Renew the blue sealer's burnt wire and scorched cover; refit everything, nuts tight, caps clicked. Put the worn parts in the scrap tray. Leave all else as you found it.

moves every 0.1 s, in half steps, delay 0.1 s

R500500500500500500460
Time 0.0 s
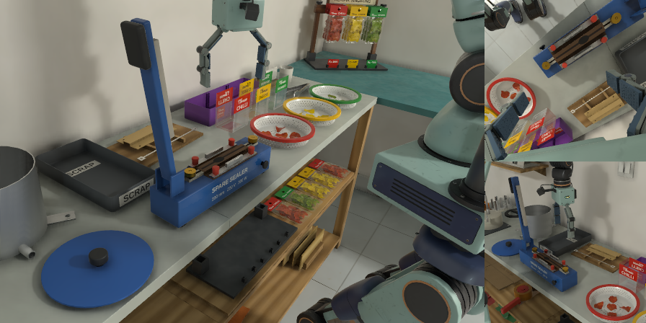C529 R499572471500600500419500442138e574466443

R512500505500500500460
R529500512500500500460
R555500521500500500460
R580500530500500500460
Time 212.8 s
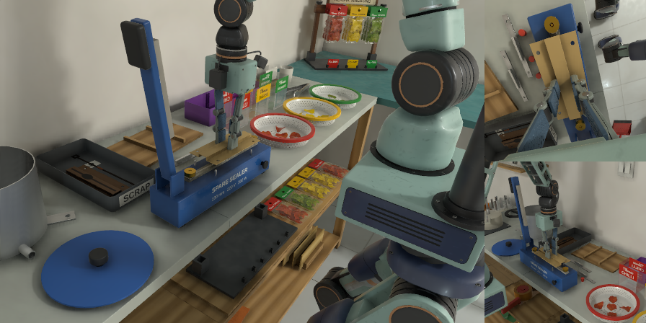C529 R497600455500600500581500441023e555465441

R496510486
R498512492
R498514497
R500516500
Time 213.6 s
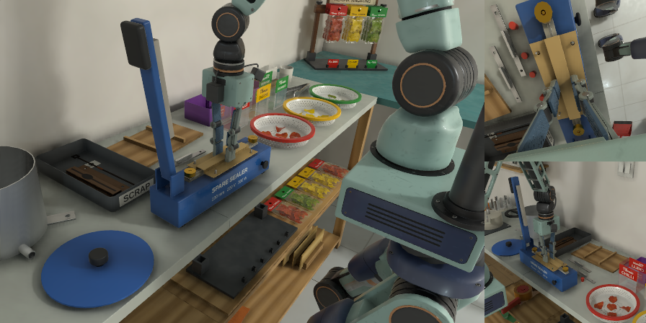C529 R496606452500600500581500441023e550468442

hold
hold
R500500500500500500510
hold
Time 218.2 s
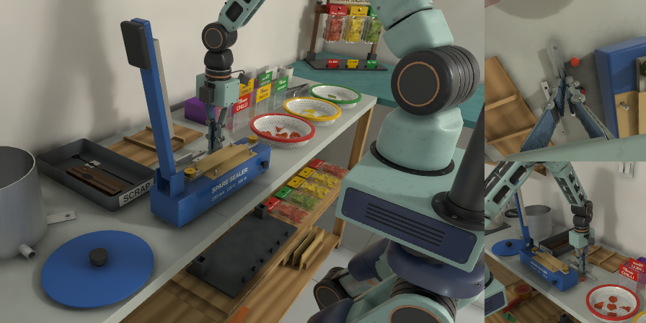C529 R489619488500600500580500440005e542484464

R505412485
R512424469
R518450445
R526474423
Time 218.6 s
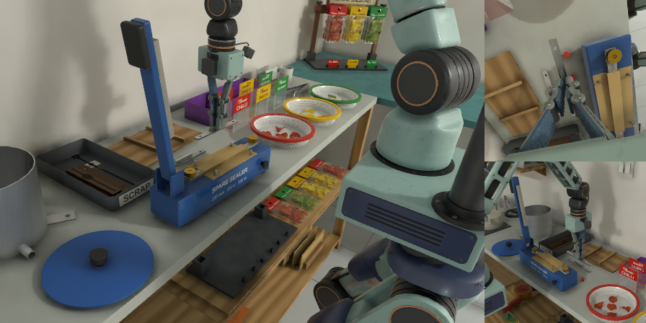C529 R490601483500600500580501440005e550474456

R531492409
R533500408
R530504411
R528502422
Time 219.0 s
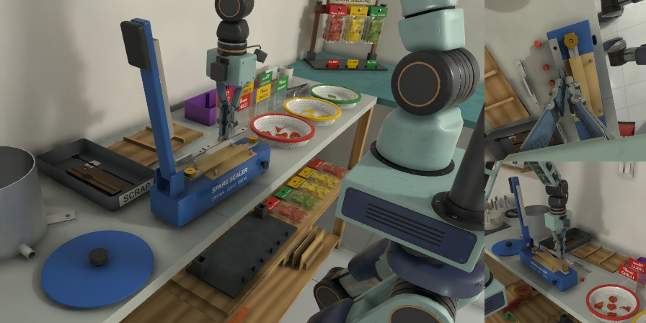C529 R497600463500600501580501440005e555466445

R521502443
R511500465
R504500484
hold
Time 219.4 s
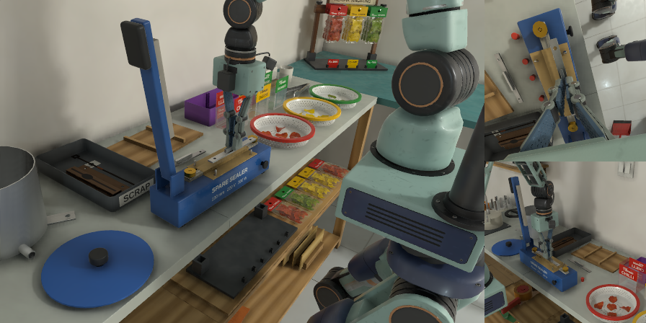C529 R501600452500600500580500440005e557463438

hold
hold
R502502492
R505504481500498500500
R504504479
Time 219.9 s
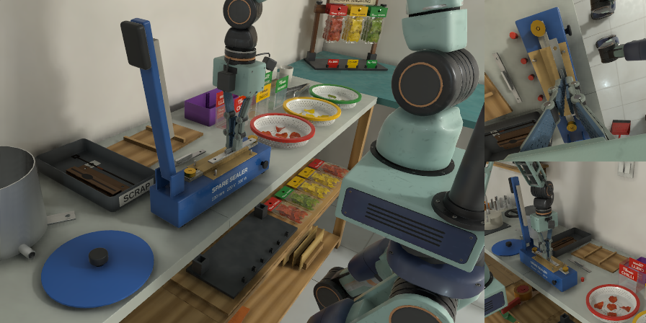C529 R501600451500600500580500440005e557463438

R502506485
R500510493
R501512497
R500514500
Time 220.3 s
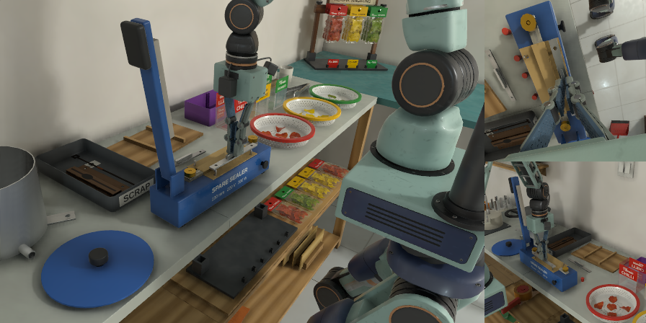C529 R502602448500600500581500441005e557463437

R500516500
R500518500
R500516500
R500508500
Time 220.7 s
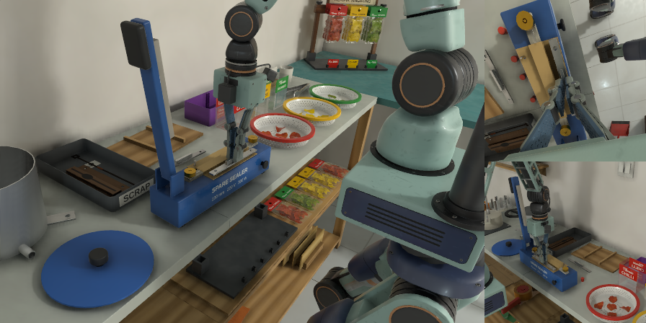C529 R502605448500600500581500441005e554465439

R500502500
hold
hold
R500500500500500500510
R500500500500500500507
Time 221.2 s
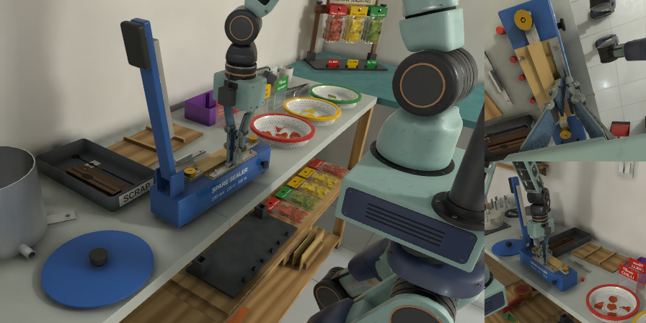C529 R502606448500600500581500441005e553465439

hold
hold
hold
hold
R498484501
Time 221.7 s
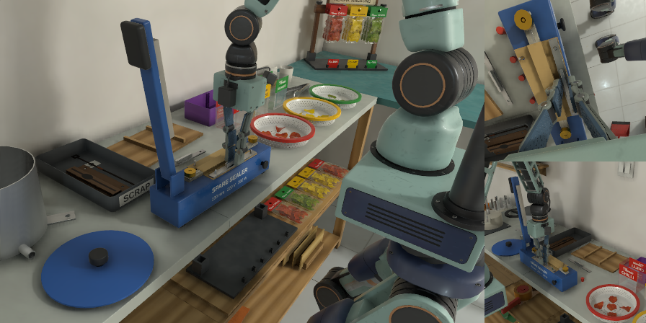C529 R502606448500600500581500441013e553465439

R496466505
R484458517
R468464531500500500513
R449478550
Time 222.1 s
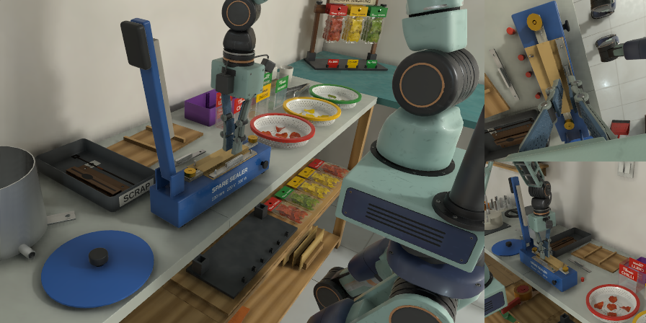C529 R499599451500600500581500441013e557464438

R435492563
R429500569
R431502568
R431504568
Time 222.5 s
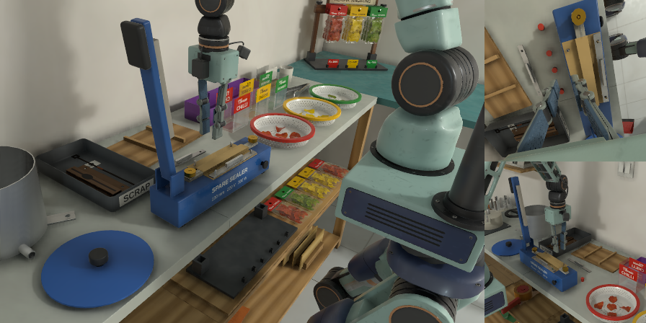C529 R485597464501600499581499441026e550469445

R432512565
R441532557
R454552544
R473568526
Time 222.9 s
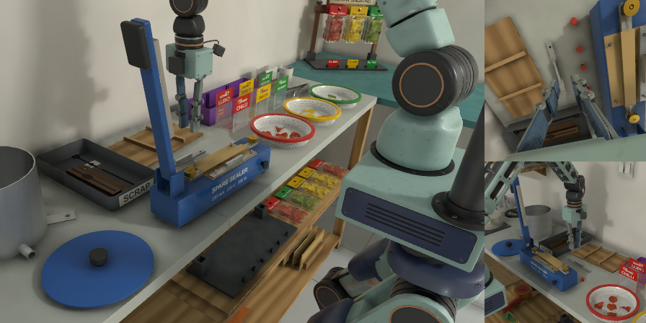C529 R472602477501600499580499441026e540479455

R488572512
R497558502
R500536500
R502516499
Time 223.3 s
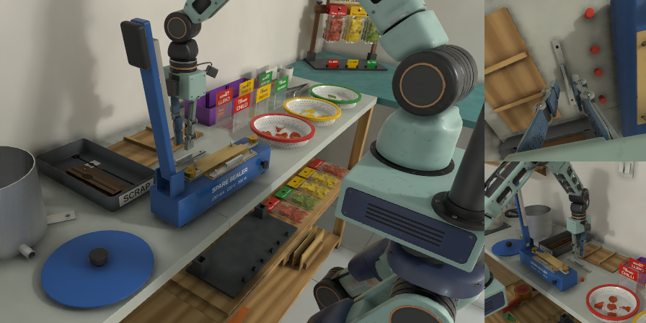C529 R469616480501600500581499441026e533488460

hold
hold
hold
R500514500
R500528500
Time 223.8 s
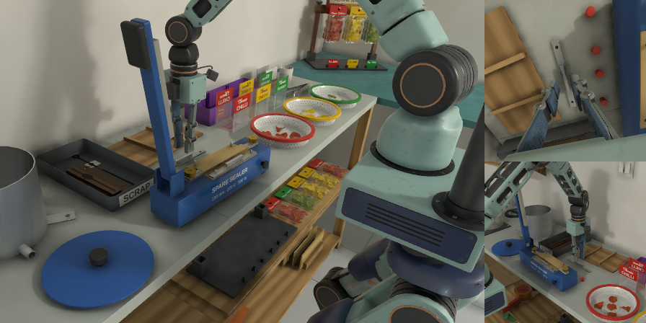C529 R469617480500600500581500441026e532489461

R500534500
R500530500
R500520500
hold
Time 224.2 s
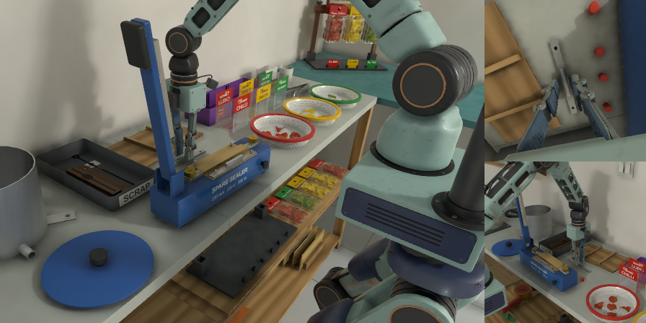C529 R469624480500600500580500441026e530492462

R500502500
R500500500500502500474
hold
hold
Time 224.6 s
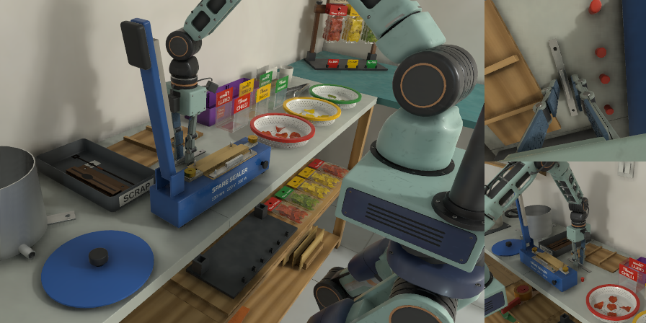C529 R469625480500600500580500440025e529493462

hold
hold
hold
hold
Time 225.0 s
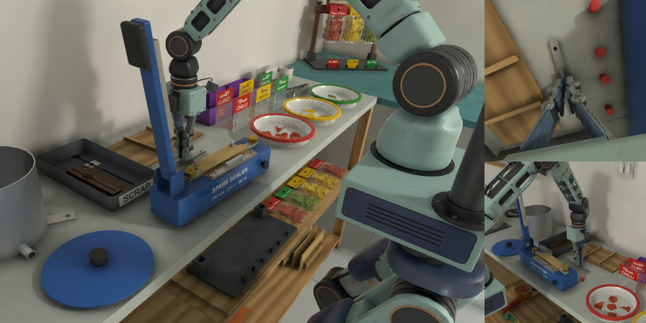C529 R469625480500600500580500440005e529493462

hold
R500482500
R500458500
R499430498
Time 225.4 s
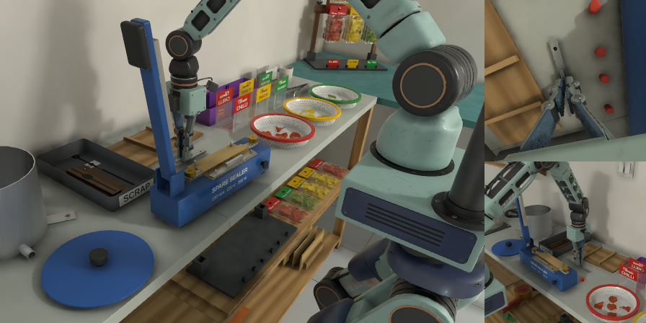C529 R469624480500600500580500440005e530492462

R502412496
R514410489
R526424477500498500500
R545452459
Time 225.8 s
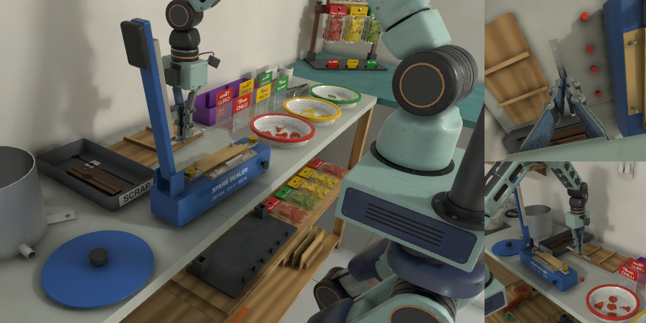C529 R470606479500600500580500440005e537482458

R561478442
R566494439
R562500444
R547502458
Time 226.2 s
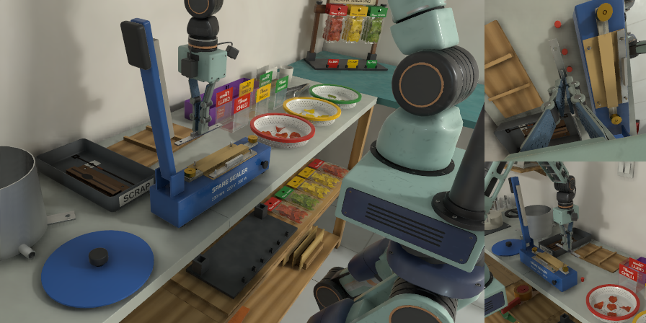C529 R482599468499600501581501441005e547472449

R528502473
R513500487
R502500496
hold
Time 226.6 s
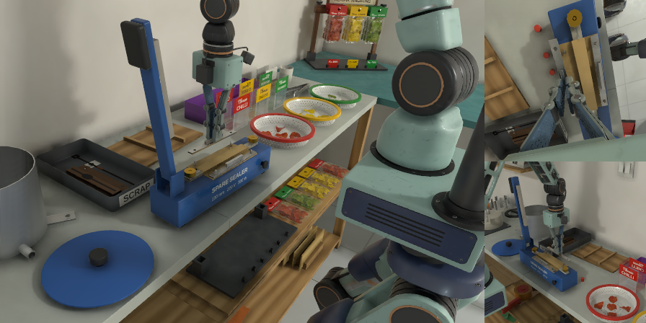C529 R489600461500600500580501441005e551468445

hold
R503500489
R504502479
R504504479
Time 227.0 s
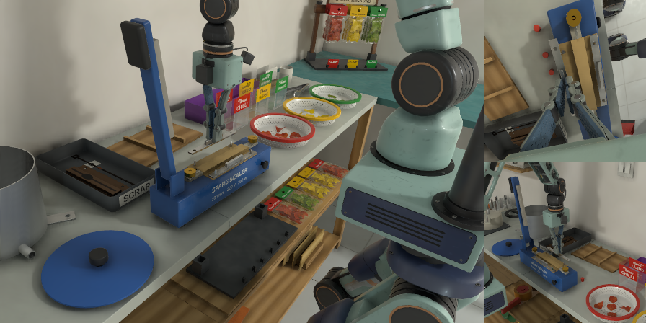C529 R489600461500600500580500441005e551468445

R503506486
R502510492
R501514497
R498516501
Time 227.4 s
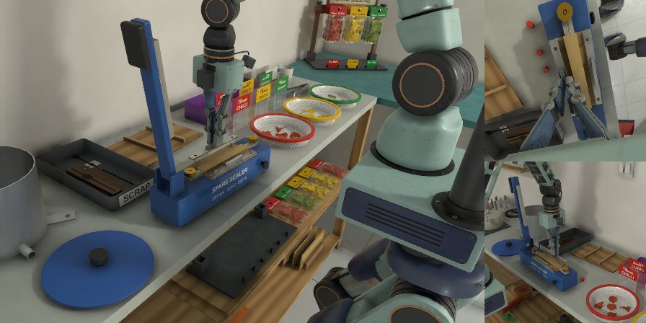C529 R490601457500600500581500441005e550468444

R498516501
R500516500
R500516500
hold
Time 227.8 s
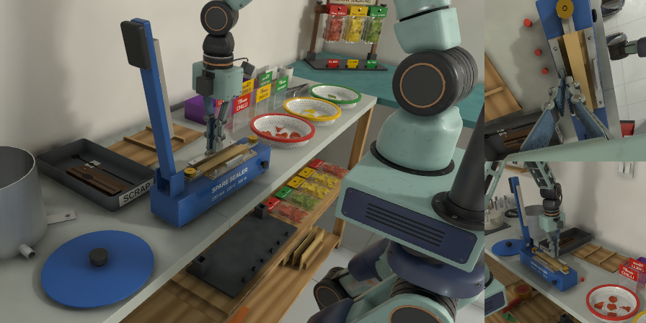C529 R490605457500600500581500441005e548470445

hold
hold
R502500499500500500510
R500500500500500500507
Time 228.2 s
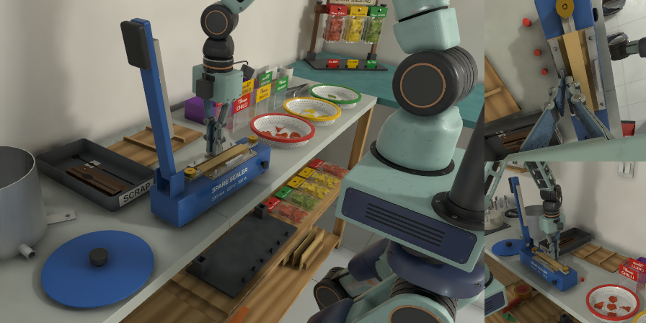C529 R490606457500600500581500441005e547470445

R500500500
hold
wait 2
R500482500
R495464499500508500500
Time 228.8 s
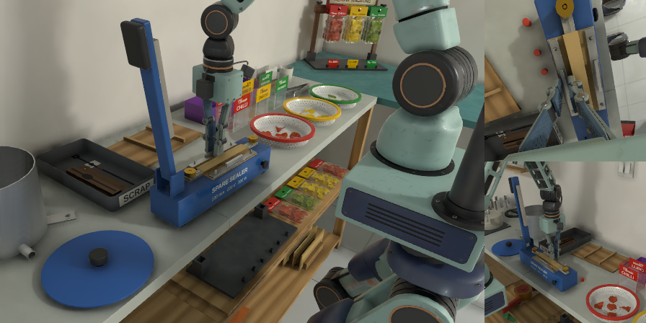C529 R490606457500600500581500441013e547470445

R482458497500542500500
R468466494499578498515
R456482489499598498500
R451498488500602500500
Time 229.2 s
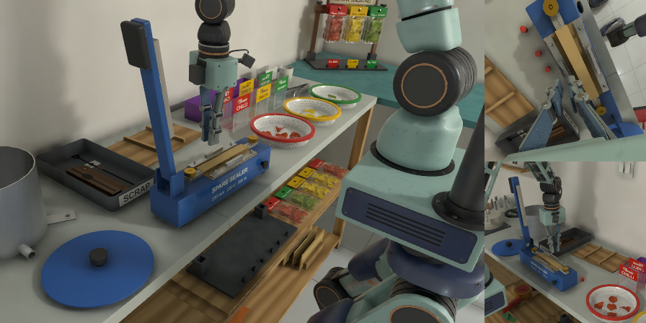C529 R486598456500600500559500419013e548468441

R449514489500602500500
R453524491500602500500
R464538491500602500500
R475548494501596502500
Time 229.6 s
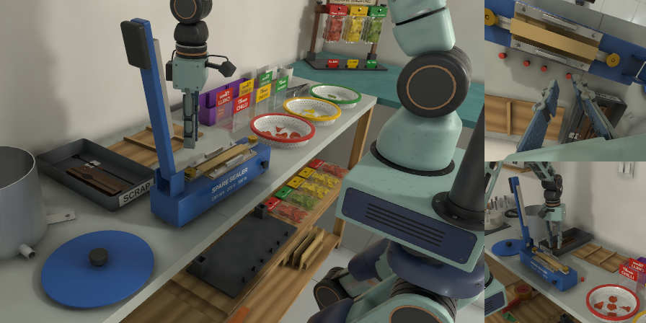C529 R475601454501600500485500401028e538472437

R486558497501562502500
R493566500501526502500
R498554501
R500538500
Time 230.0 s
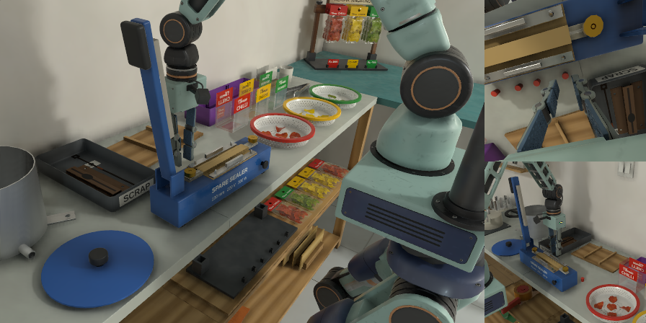C529 R472613453500600500441500419028e529478435

R500518500
hold
hold
hold
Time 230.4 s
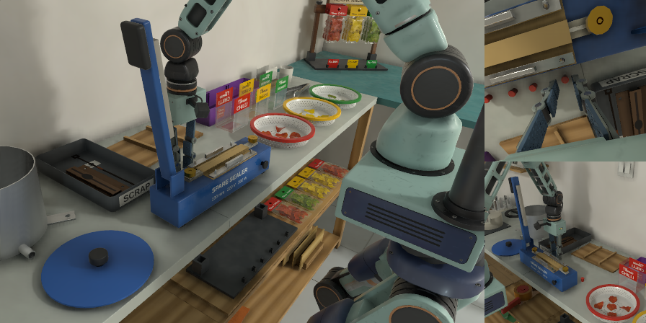C529 R472618453500600500441500419028e526481436

hold
R502510499
R502522499
R500528500
R500526500
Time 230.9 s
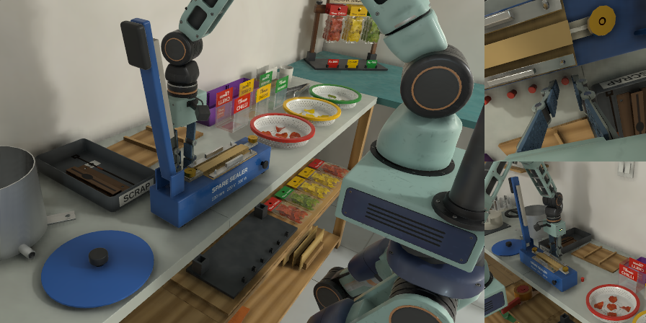C529 R472620453500600500441500419028e525482437

R500516500
R500508500
R500504500
hold
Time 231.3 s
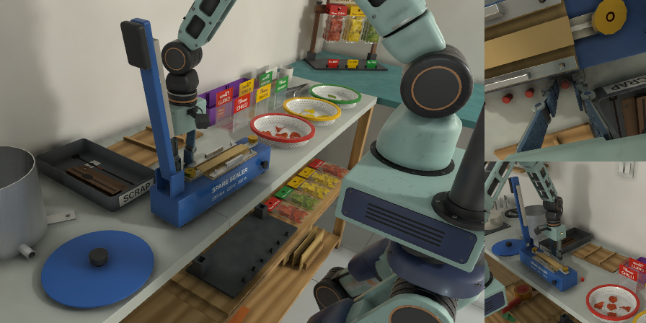C529 R472624453500600500441500419028e523484437

R500500500
R500500500498500501480
hold
hold
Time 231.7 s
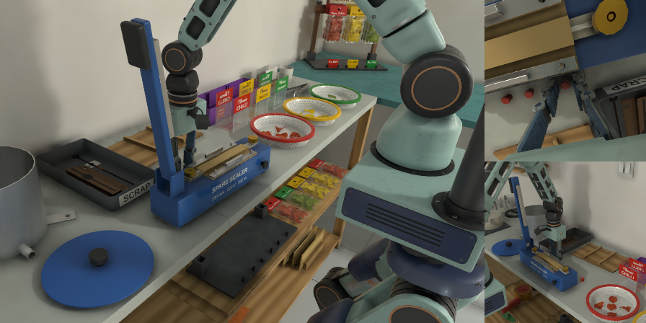C529 R472625453500600500441500419028e523484438

hold
hold
hold
hold
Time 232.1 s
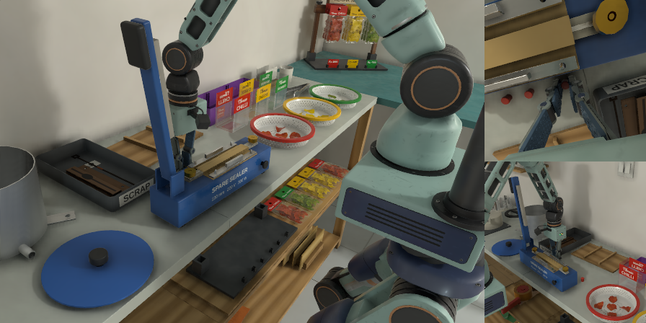C529 R472625453499600500441499419014e523484438

hold
R500482500
R500460500
R500432500
R502414499
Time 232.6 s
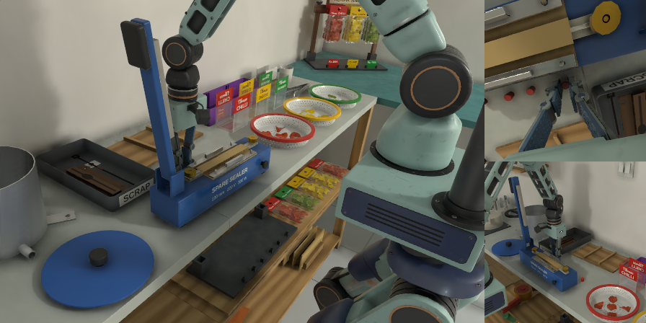C529 R472621453499600500441499419014e525482437

R511412491
R523422479
R541448463
R558474449
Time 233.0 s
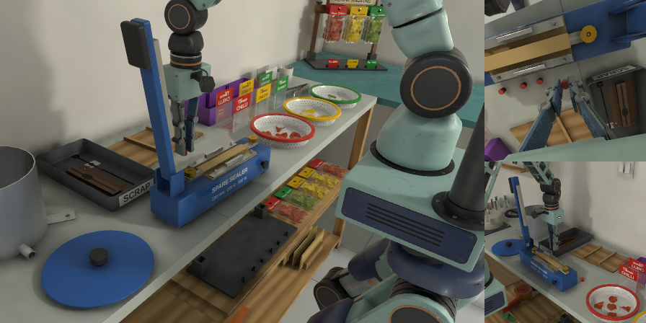C529 R474602451499600500441499419014e536472433

R563492443
R560500445
R546502460
R529502475
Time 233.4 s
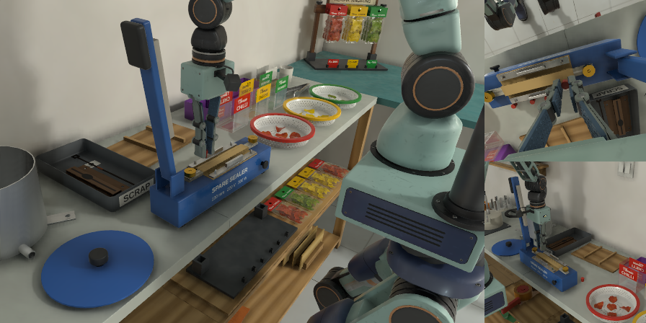C529 R487599439499600500441499419014e547465426

R512502488
R502500496
R500500500
hold
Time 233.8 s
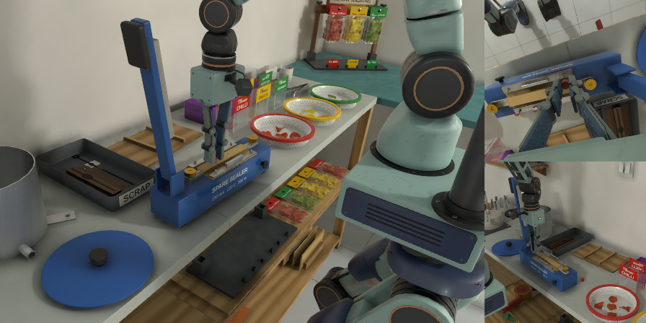C529 R491599436499600500441499419014e549464424

R500502500
R506506494
R511512491501500497500
R509514495
R502516499500500500500
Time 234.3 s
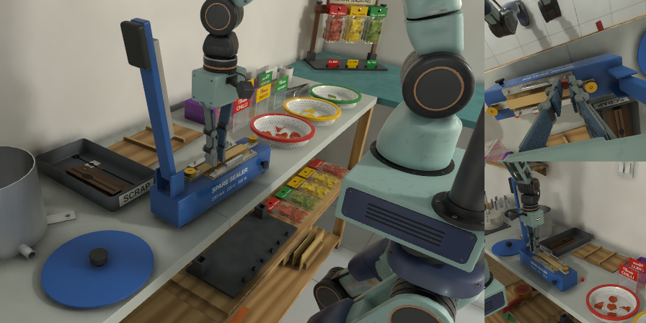C529 R492600435500600500441500419014e549464424

R500516500
R500516500
R500516500
R500516500
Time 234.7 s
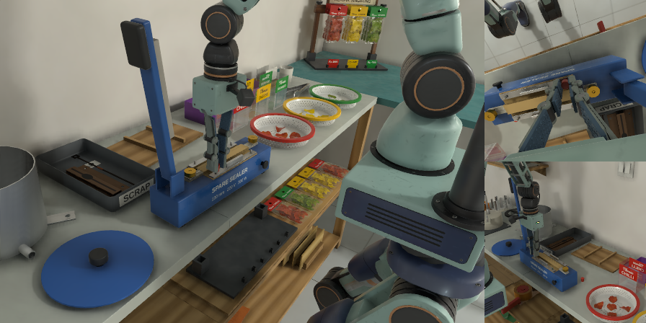C529 R493604435500600500441500420014e546465425

R500516500
R500522500
R500524500
R500522500
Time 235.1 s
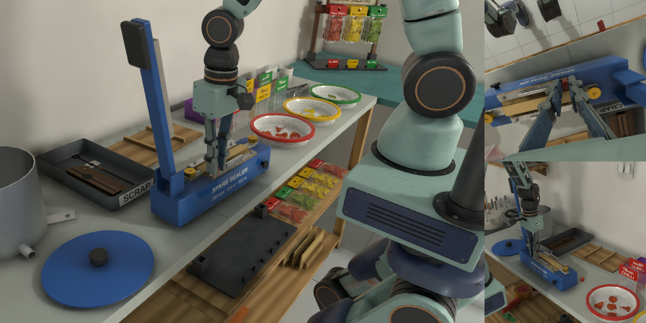C529 R493605435500600500441500419014e545465425

R500514500
R500506500
R500502500
R500498500
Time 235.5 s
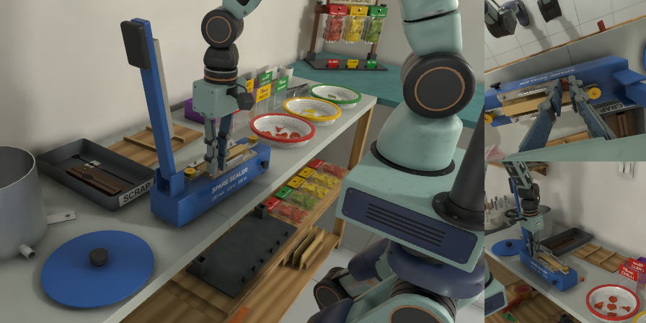C529 R493605435500600500441500419014e545465425

hold
hold
R500498500500500500514
hold
hold
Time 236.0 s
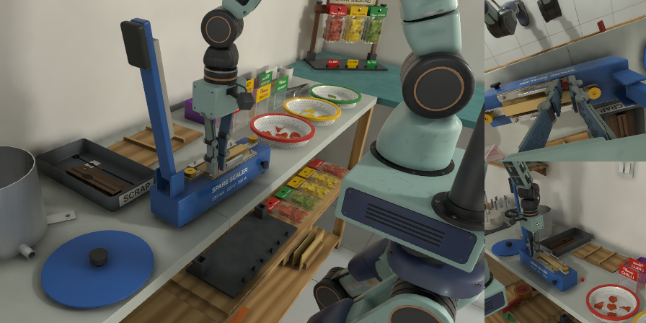C529 R493605435500600500441500419015e546465425

hold
hold
hold
R499484503
R498468508
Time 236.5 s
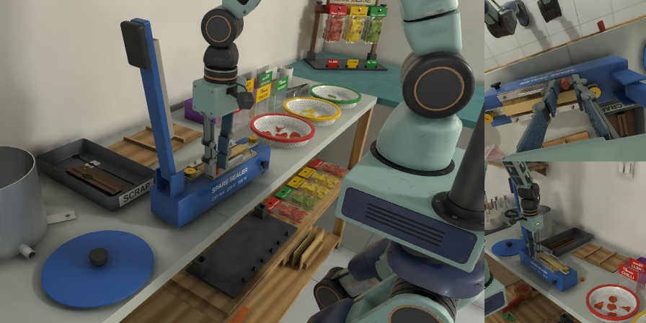C529 R493605435500600500441500419028e546465425

R492464529
R485472552
R478484572
R475496586
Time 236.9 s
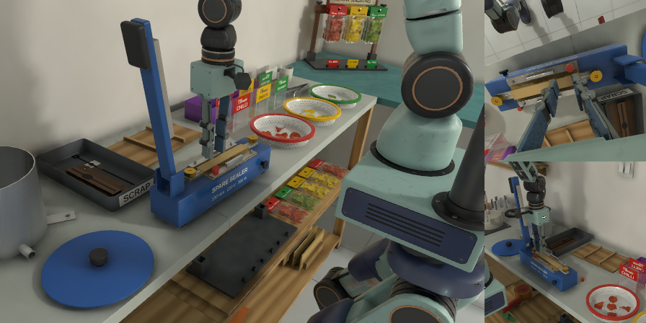C529 R490598443500600500441500419028e549464426

R472508592
R472518589
R479538574
R486558553
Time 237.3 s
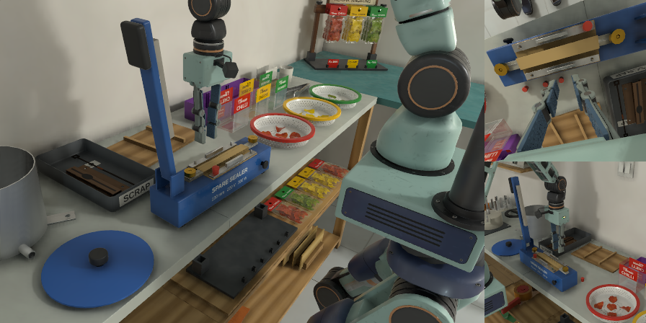C529 R484600462500600499441500419028e543469435

R492570529
R496572509
R498556501
R500534500
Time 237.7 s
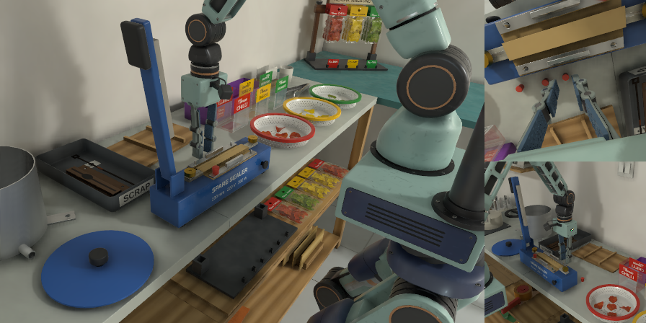C529 R483615467501600499441500419028e534477442

R500514500
hold
hold
R500510500
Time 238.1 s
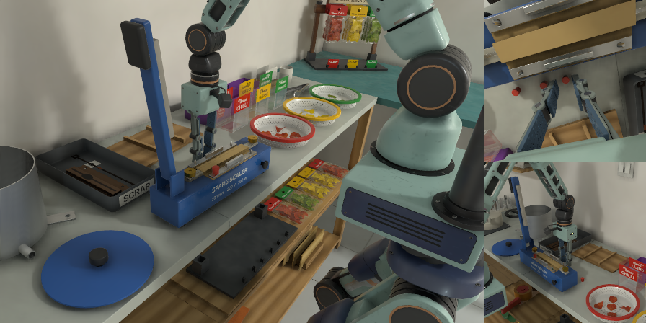C529 R482618468500600500441500419028e531479444

R500522500
R499528498
R499528498
R500518500
